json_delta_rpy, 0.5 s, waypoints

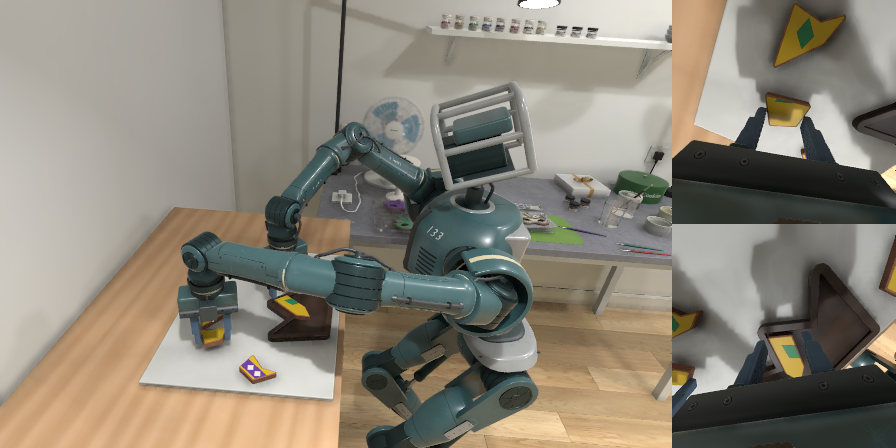R 464 59 59, 0 0 -100, -77 -64 0, 48. L 596 212 49, 0 0 -100, -97 -22 0, 49. Base. Camera 383 867 695, -4 -87 -49, -100 2 6

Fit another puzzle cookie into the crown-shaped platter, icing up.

{"right": {"position": {"x": 91.8, "y": -110.6, "z": 4.1}, "rotation": {"roll": 0.2, "pitch": 0.2, "yaw": -31.5}, "grip": 0.74}, "left": {"position": {"x": -57.1, "y": -51.4, "z": 16.8}, "rotation": {"roll": 0.3, "pitch": 0.0, "yaw": 39.4}, "grip": 0.41}, "base": {"forward": -0.2, "left": 0.0, "turn_left": 0.0}}
